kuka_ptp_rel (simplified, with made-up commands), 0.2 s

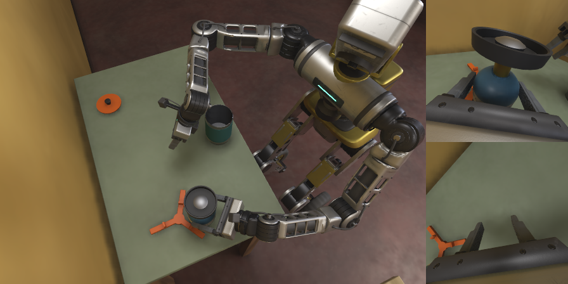R joints 92 42 -89 98 -112 91 98, 535 -223 109, 35 -22 -91, -66 -75 -7, 60. L joints 32 14 -22 87 -112 50 -42, 592 31 74, 55 -79 -27, -82 -58 0, 89. Torso joints 305. Base. Camera 711 265 961, -28 -41 -87, -82 57 0

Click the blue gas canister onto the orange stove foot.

R: PTP_REL {A1 -0.88, A2 6.22, A3 -1.15, A4 0.63, A5 -4.30, A6 -4.91, A7 -6.90}
L: PTP_REL {A1 5.72, A2 -4.96, A3 -0.41, A4 -9.37, A5 -2.21, A6 -1.42, A7 -1.36}
L: GRIP(78.7)
